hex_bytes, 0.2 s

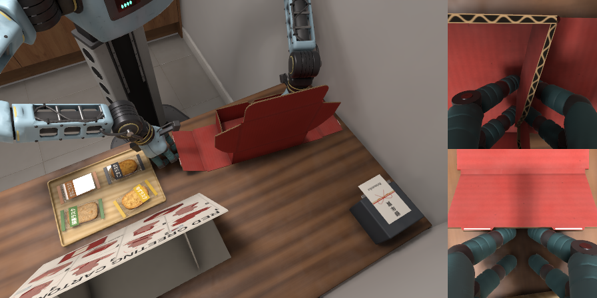R -138 749 413, 33 94 12, 33 1 -94, 11, tips 18 -14 131, 19 13 131, -19 14 131, -19 -14 131. L 229 749 539, 4 99 -10, 95 0 33, 0, tips 18 6 129, 19 -9 132, -19 -8 131, -19 6 130. Base. Camera 774, 3 87 50, 100 -3 0

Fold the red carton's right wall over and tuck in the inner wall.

94780982D806A1C806E488008008008008008008008008008008008007FD7FD800800800800FFF800800800800800800800800800800800800800800800
